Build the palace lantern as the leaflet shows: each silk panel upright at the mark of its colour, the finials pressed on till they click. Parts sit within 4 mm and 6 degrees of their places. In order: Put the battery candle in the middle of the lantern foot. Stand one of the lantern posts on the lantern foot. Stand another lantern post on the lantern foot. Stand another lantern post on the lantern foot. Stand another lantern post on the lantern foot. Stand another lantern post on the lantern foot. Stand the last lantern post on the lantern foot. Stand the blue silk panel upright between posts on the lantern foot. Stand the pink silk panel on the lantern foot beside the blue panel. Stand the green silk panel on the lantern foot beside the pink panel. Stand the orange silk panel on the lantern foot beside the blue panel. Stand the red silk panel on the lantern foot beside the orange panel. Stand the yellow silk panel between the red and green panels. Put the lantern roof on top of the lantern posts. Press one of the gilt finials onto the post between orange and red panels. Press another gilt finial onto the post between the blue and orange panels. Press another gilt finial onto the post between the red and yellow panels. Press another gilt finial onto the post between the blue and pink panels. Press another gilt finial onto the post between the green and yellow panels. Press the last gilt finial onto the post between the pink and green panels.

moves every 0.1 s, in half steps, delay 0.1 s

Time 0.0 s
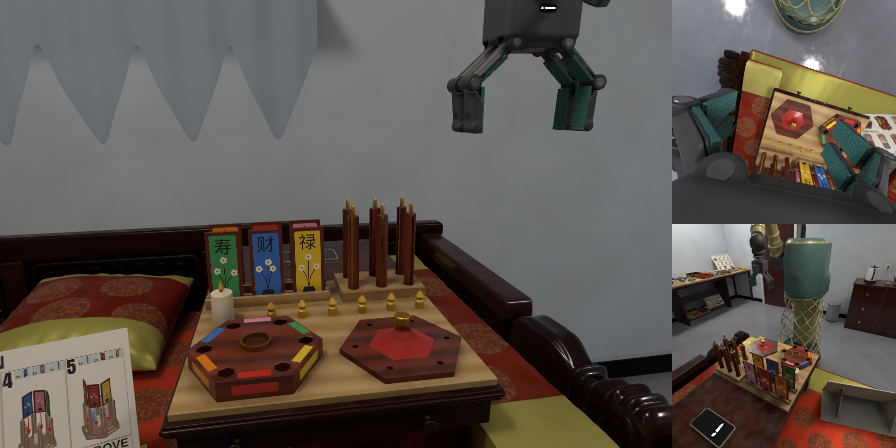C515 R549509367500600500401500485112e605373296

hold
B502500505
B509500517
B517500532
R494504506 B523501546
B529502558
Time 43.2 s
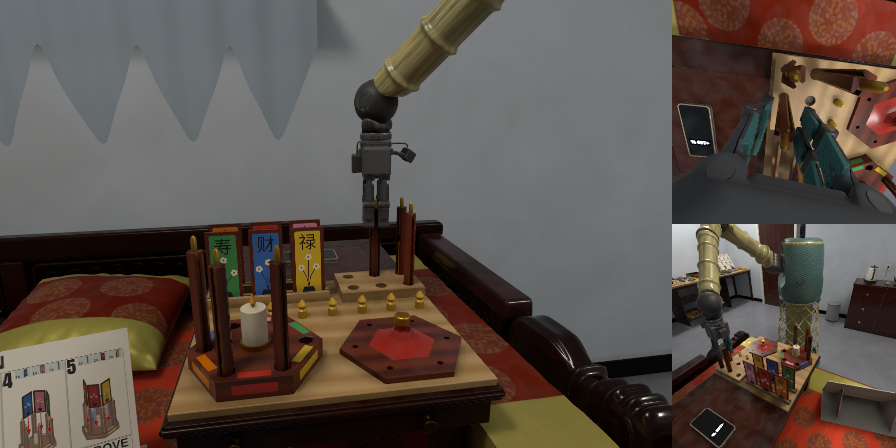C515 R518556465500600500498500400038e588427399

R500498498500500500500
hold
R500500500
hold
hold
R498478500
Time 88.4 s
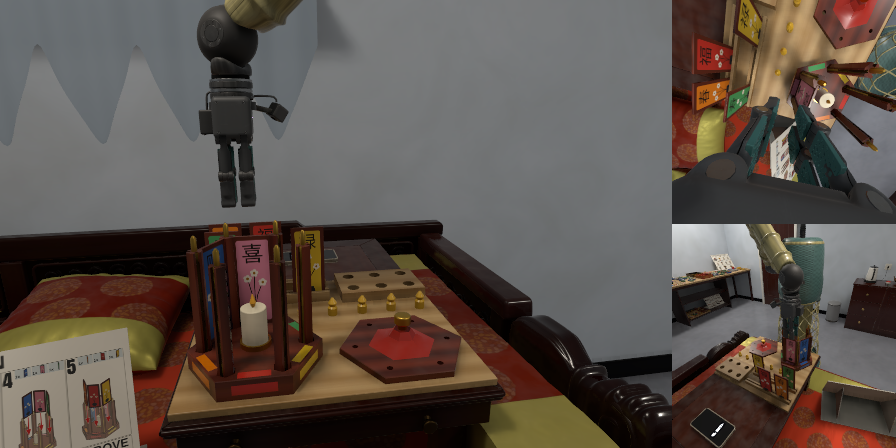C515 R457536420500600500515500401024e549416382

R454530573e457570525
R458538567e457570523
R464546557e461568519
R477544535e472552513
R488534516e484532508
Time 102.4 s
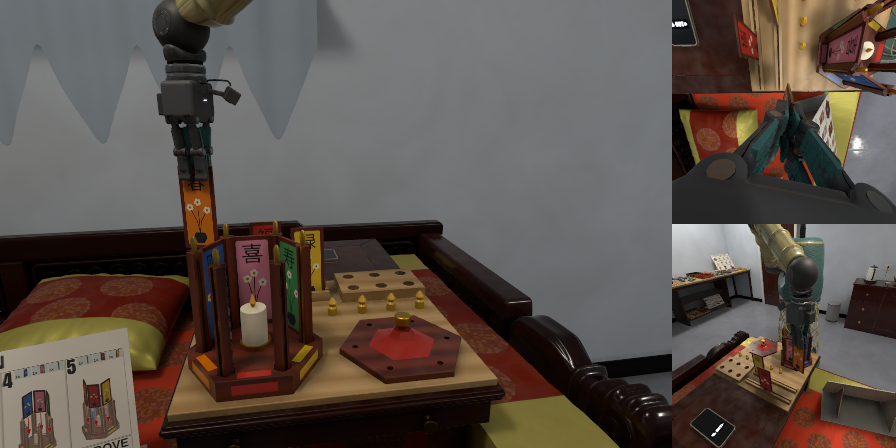C515 R436524429500600502478501402003e534418375

R503442412498534500500
R510444414498534500500
R518444416498534500500
R526444417498534498500
R534444419498532498500
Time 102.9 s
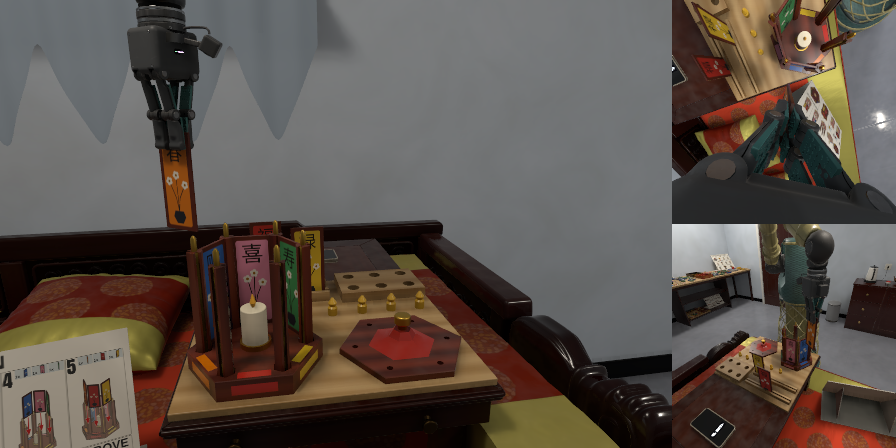C515 R440509405499600501448501415003e539397357

R540446421498532500500e538432439
R546450423498534500500e542436437
R548472425498530500500
R544496431498524498500
R527520455498514498500
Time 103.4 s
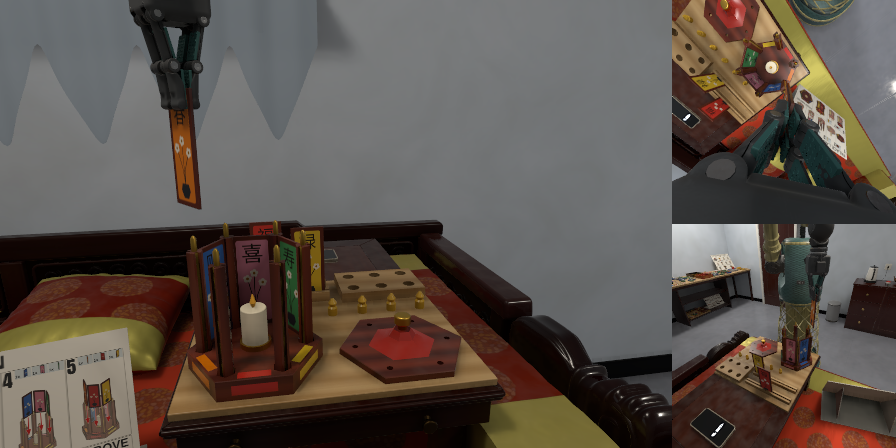C515 R452498384499600501425500434003e548380339

R511532482
R504524498498502500500
R502508502
hold
hold
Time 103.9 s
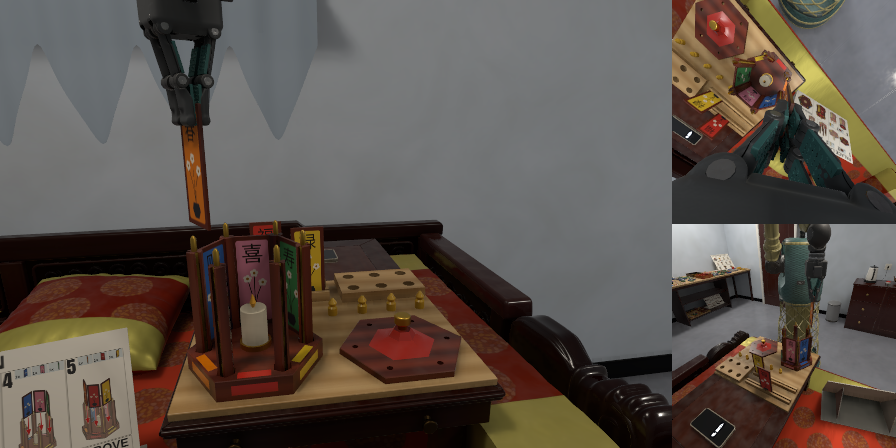C515 R455502380500600500422500438003e548380339

R498500500
hold
hold
hold
R502516502
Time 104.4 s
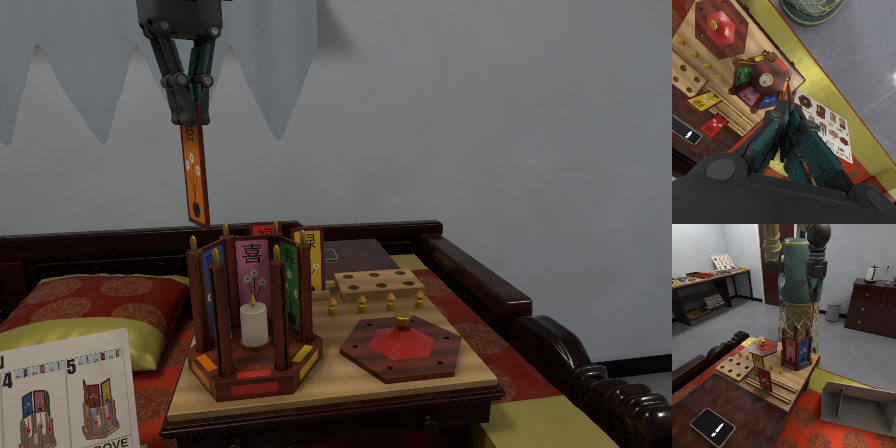C515 R455502380500600500422500438003e548380339

R504534504
R502544504
R500542502
R500532498
R500520498
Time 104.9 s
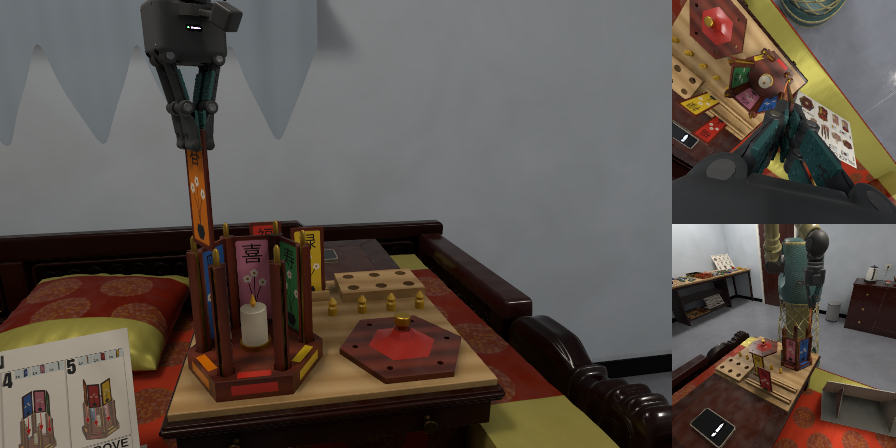C515 R456512381500600500422500438003e544384342

R500514498
R500510500
R500506500
hold
hold
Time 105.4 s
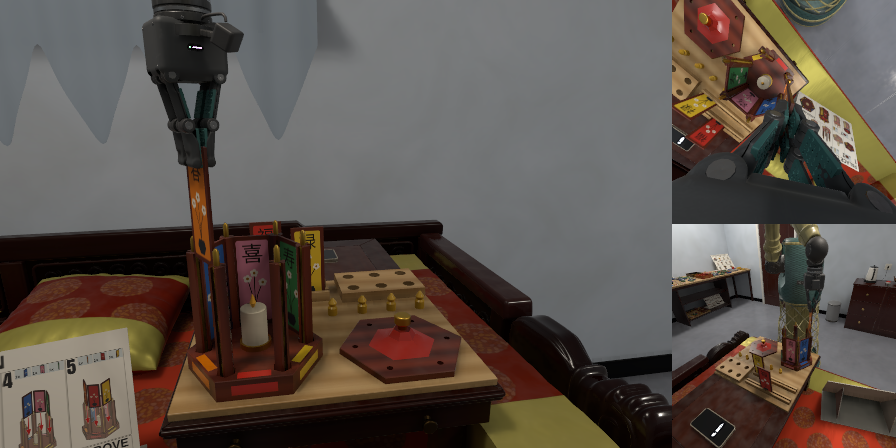C515 R456515381500600500422500438003e543384342

hold
R500524500
R500550498
R498568498502502498500e470526515
R498576500e463530517
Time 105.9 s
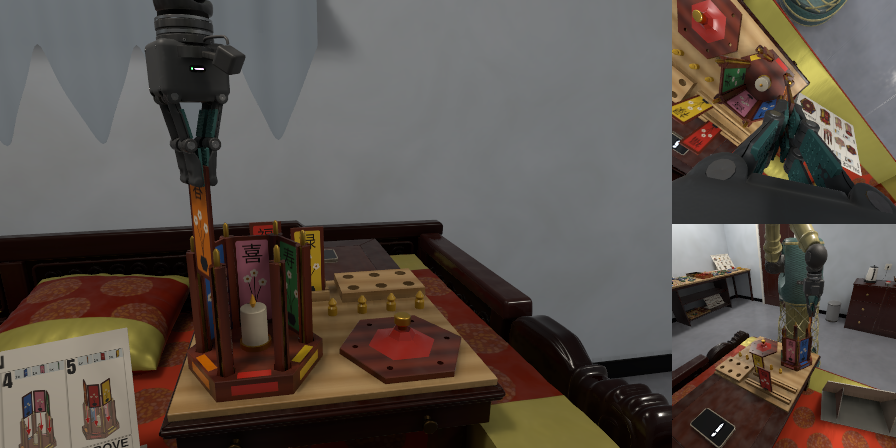C515 R455524380500600501422501438003e538388344

R500580498
R500580498
R500578500
R500574500
R500556498
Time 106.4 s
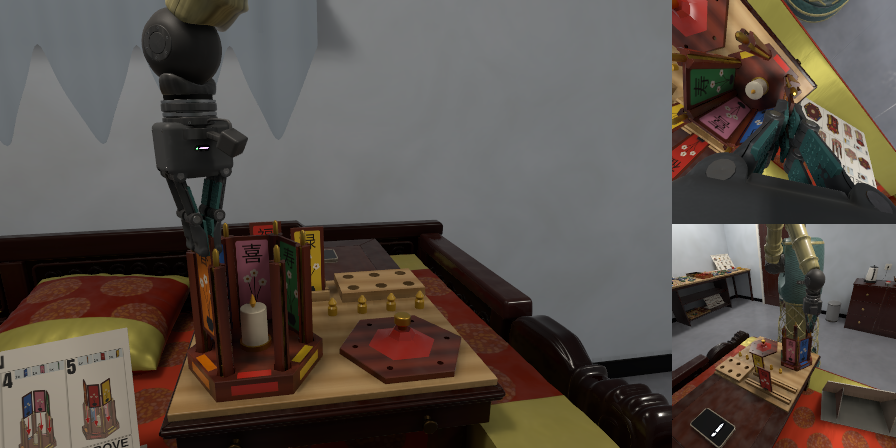C515 R455546381501600501421501438003e528399349

R500534498
R502516498
hold
hold
hold
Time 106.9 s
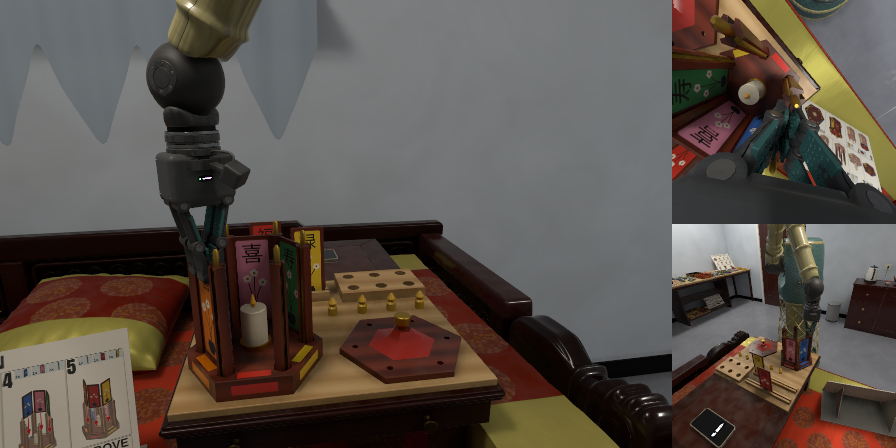C515 R456551380500600501421501438003e525401350

R500500500500500500518
hold
hold
hold
hold
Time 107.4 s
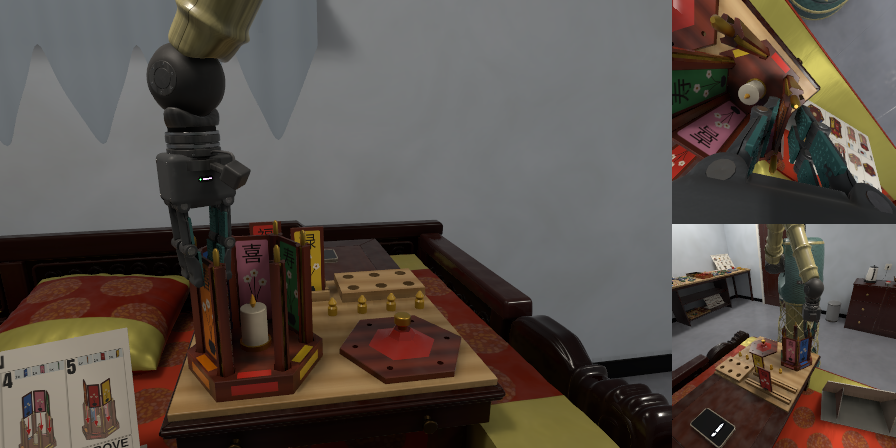C515 R456551380500600501421501438024e525401350

hold
R500474500
R500446502500498500500
R500420506500494500500
R502408514500488500500
R505424542500478500500e557480526
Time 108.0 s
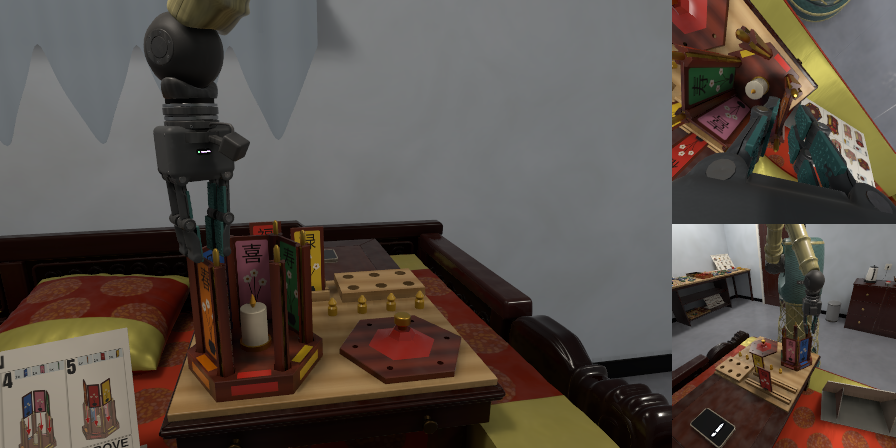C515 R456538381500600502424501436024e533393347

R508452570498468500500
R509488590498464498500
R511516594500462498500
R509528590500462500500
R509528590500464500500
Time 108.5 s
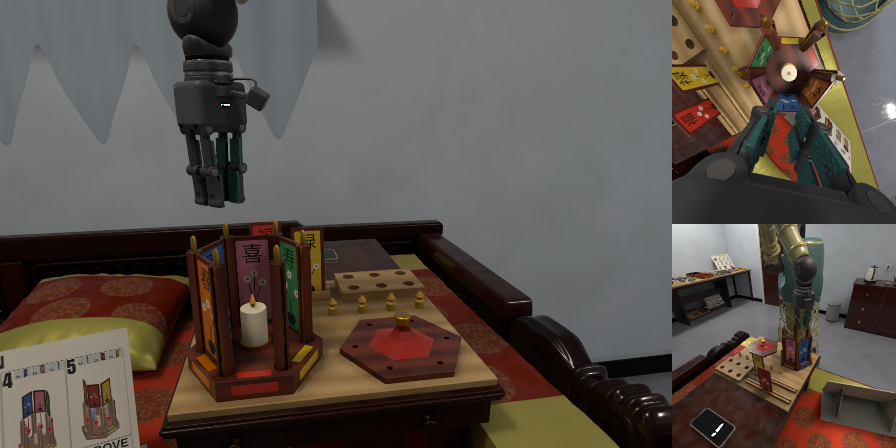C515 R457531402500600501448501415024e544401366

R511530592500464500500
R511532592502464500500
R511532592502462500500
R511530590500462500500e522566559
R511530590500464502500e522570557
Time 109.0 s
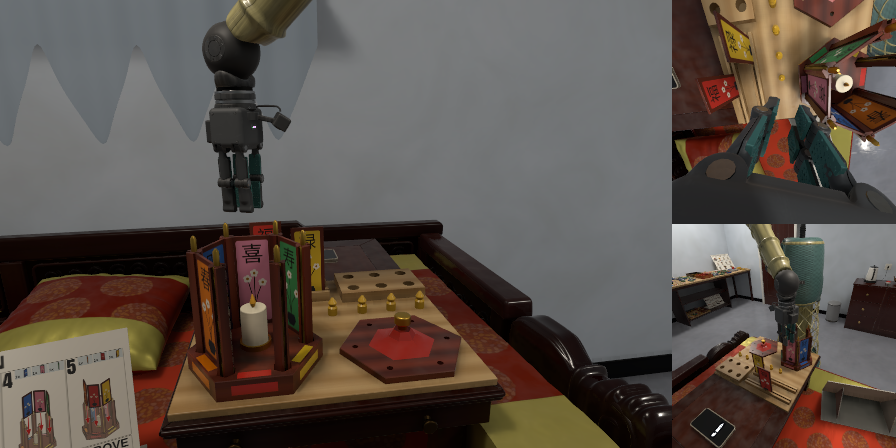C515 R460539428501600500482500402024e549418383

R511532592502464502500e517568549
R509530590502466500500e509568542
R510528584502470500500
R508524568502480500500
R505518546
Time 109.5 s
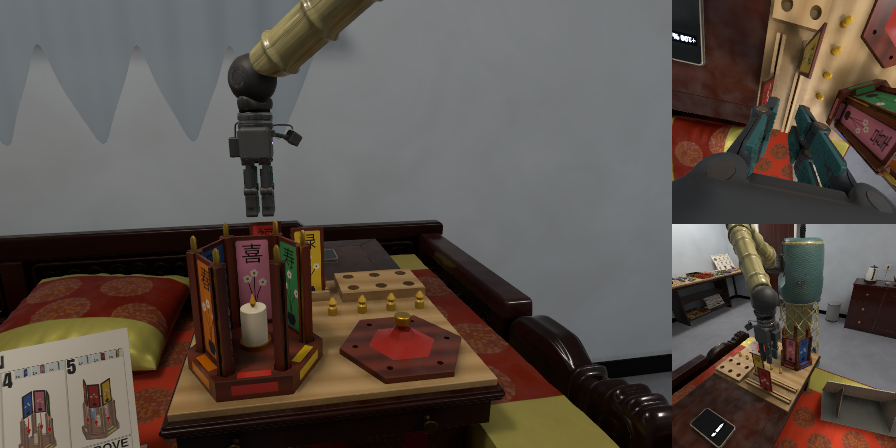C515 R462548453501600500513500401024e551437395

R501506522
hold
hold
hold
R500502500500498500500
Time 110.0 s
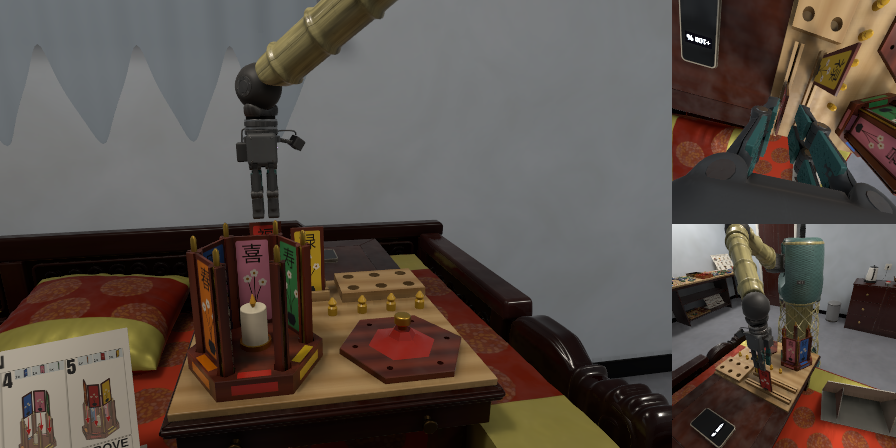C515 R462549457500600501514501401024e551439395

hold
hold
R498498498
hold
hold
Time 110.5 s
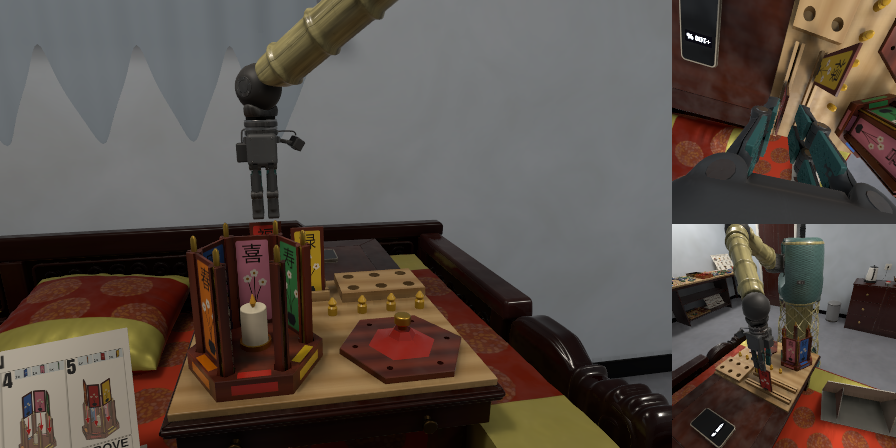C515 R462549457500600501515501401024e551439395

R498520498
R496540496
R496546498
R498536500
R500518498
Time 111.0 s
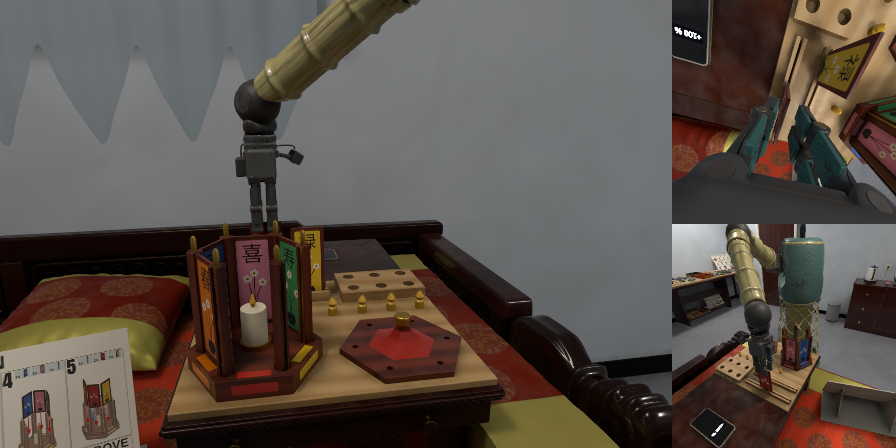C515 R461558457500600500515500401024e548444396

R500504498
hold
R500500500500500500476
hold
hold
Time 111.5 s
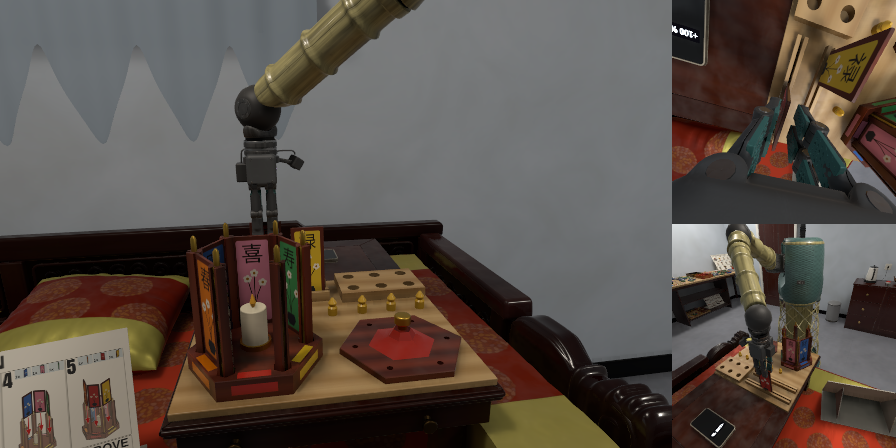C515 R462559457500600500515500401003e548444397

hold
hold
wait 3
R500474498
R500446498
R500416498e520460491
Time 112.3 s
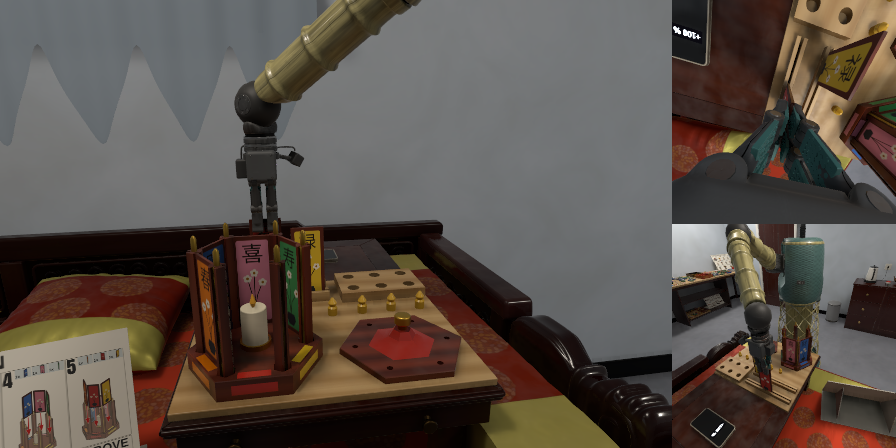C515 R462553457500600500515500401003e549441396

R500400500
R500392500
R500392498
R500392494
R502396484
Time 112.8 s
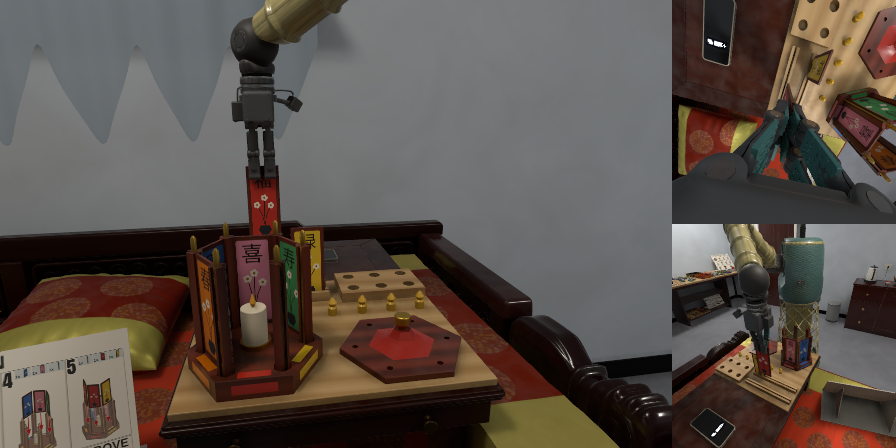C515 R462524456500600501515501401003e554426391

R503406460e527444475
R506422436e533438471
R506444416
R505464400
R505478392
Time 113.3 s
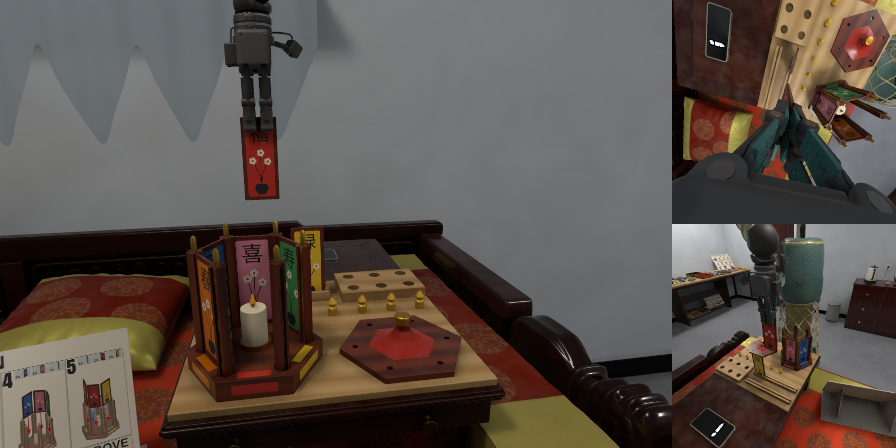C515 R464505438500600501515501401003e563408382

R507482392
R507484392
R507484392e523454463
R507484392
R507484392
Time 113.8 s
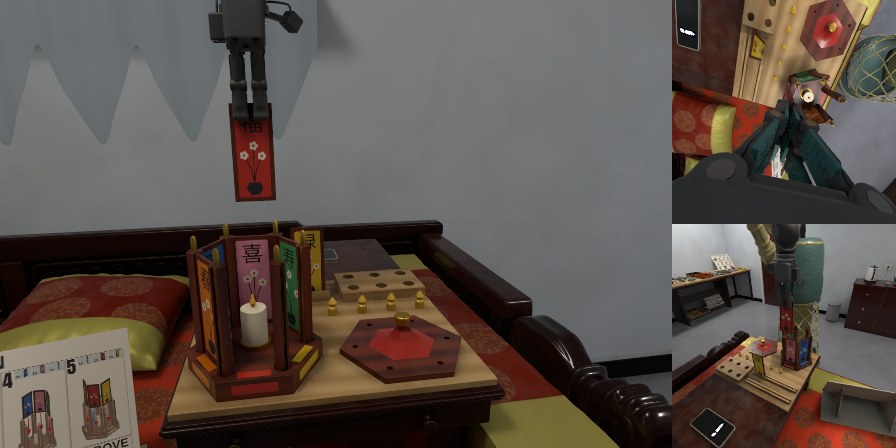C515 R467501408500600501515501401003e569393369

R505486392
R505486390
R507494394
R507504402e505474466
R504518430
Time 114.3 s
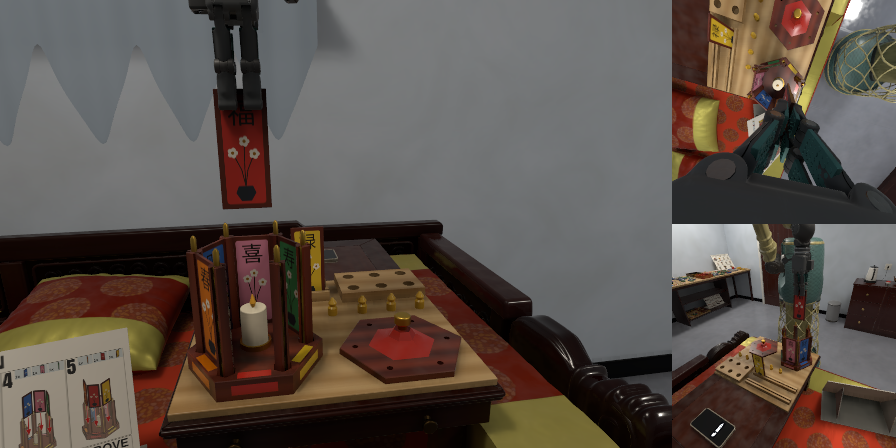C515 R470499379500600501515501401003e572382357

R501526462
R500520486
R500508496
hold
hold
